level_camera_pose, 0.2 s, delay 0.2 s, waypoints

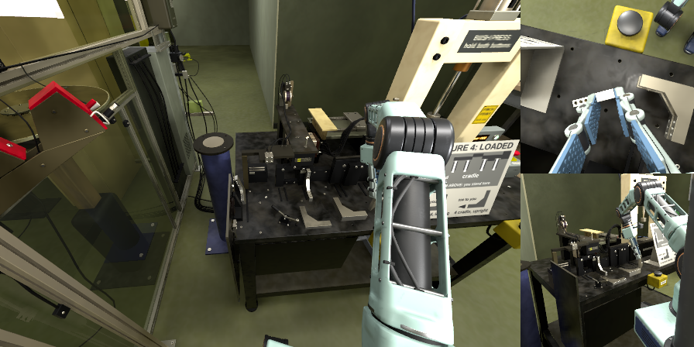R 421 522 521, 21 93 -29, -82 0 -57, 23. Base. Camera 611, 0 65 76, 100 0 0
R605631380521593471418500443023 B500500500

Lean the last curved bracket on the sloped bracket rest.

R605629380520594471418500443000 B501500500
